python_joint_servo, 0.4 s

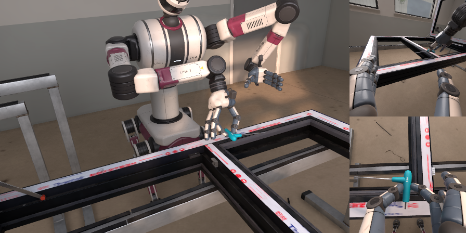R joints 114 13 93 101 -128 -92 172, 687 18 754, 48 -3 -87, 5 -100 6, 13, tips 0 -18 145, 23 78 145, 0 13 147, -23 78 145. L joints 154 40 -43 144 -86 107 65, 469 335 811, 90 -42 -13, -43 -90 2, 126, tips 0 76 145, 23 -74 147, 0 -74 147, -23 -74 147. Torso joints 35. Camera 1382 -423 1185, -86 30 -41, 36 93 -8
right.servo_j([1.991, 0.230, 1.619, 1.758, -2.238, -1.611, 3.003])
right.gripper.move(0.013)
right.move_thumb(0.000, -0.018, 0.145)
right.move_index(0.023, 0.078, 0.145)
right.move_middle(0.000, 0.013, 0.147)
right.move_ring(-0.023, 0.078, 0.145)
left.servo_j([2.690, 0.696, -0.744, 2.514, -1.498, 1.859, 1.129])
left.gripper.move(0.126)
left.move_thumb(0.000, 0.076, 0.145)
left.move_index(0.023, -0.074, 0.147)
left.move_middle(0.000, -0.074, 0.147)
left.move_ring(-0.023, -0.074, 0.147)
torso.move(0.035)

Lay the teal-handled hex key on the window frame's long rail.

right.servo_j([1.816, -0.036, 1.738, 1.640, -2.427, -1.787, 3.008])
right.gripper.move(0.000)
right.move_thumb(0.000, -0.014, 0.143)
right.move_index(0.023, 0.084, 0.142)
right.move_middle(0.000, 0.005, 0.144)
right.move_ring(-0.023, 0.085, 0.142)
left.servo_j([2.686, 0.698, -0.741, 2.512, -1.498, 1.857, 1.128])
